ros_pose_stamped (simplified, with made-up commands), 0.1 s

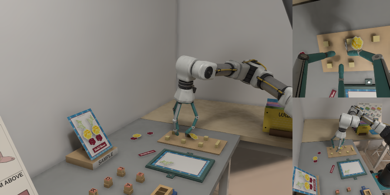R 634 -137 46, 13 -8 -99, -84 53 -15, 40, tips 0 -26 200, 23 14 200, -22 13 200. Base. Camera 164 818 464, 55 -80 -24, -83 -56 -1
pose: {position: {x: 0.6339, y: -0.1371, z: 0.0457}, orientation: {x: -0.482, y: 0.873, z: -0.066, w: 0.037}}
gripper: {position: 0.0397}
thumb: {thumb_x: 0.0000, thumb_y: -0.0259, thumb_z: 0.1998}
index: {index_x: 0.0234, index_y: 0.0135, index_z: 0.1995}
middle: {middle_x: -0.0225, middle_y: 0.0129, middle_z: 0.1996}
base: {forward: 0.0000, left: 0.0000, turn_left: 0.000}

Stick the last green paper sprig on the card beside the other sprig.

pose: {position: {x: 0.6318, y: -0.1362, z: 0.0560}, orientation: {x: -0.483, y: 0.875, z: -0.009, w: 0.003}}
gripper: {position: 0.0393}
index: {index_x: 0.0229, index_y: 0.0136, index_z: 0.1993}
middle: {middle_x: -0.0226, middle_y: 0.0129, middle_z: 0.1995}
